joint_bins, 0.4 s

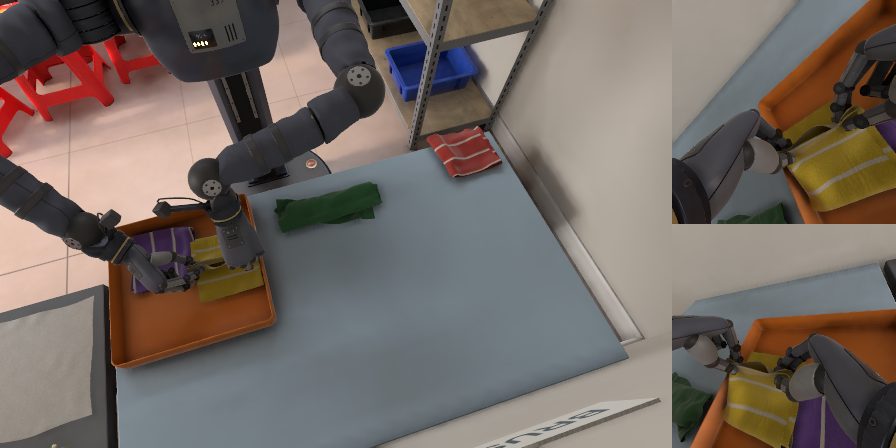R joints 106 53 -148 103 61 10 100, 523 -179 66, -12 79 -60, 98 -1 -20, 0, tips 16 40 123, 24 53 125, 6 52 124, -10 43 56, -22 42 51. L joints 81 4 -95 83 56 -82 82, 532 -75 70, -20 6 -98, -98 0 21, 0, tips 16 -36 126, 24 -49 125, 5 -47 125, -10 -43 56, -22 -42 51. Torso joints 655. Base. Camera 900 44 847, -44 11 -89, 30 95 -3

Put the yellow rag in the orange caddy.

118 114 128 108 108 139 157 1 128 128 128 128 128 128 128 128 128 128 128 128 128 128 128 122 124 128 107 129 138 114 0 128 128 128 128 128 128 128 128 128 128 128 128 128 128 128 128 128 128 128
